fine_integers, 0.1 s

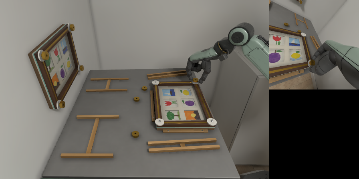R 567 80 832, 3 0 -100, 99 11 3, 15, tips 18 33 149, 23 79 150, 8 54 84, -13 50 75. Base. Camera 186 765 1306, 63 -52 -58, -66 -75 -4
56651,8029,83218,20797,23303,311,1497,1759,3251,14904,2261,7916,15031,796,5398,8398,-1349,5048,7496,0,0,0

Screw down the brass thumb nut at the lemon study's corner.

56656,8028,83226,20801,23298,310,677,323,3915,14904,3658,7294,15032,794,5392,8317,-1348,5047,7507,-1,0,1
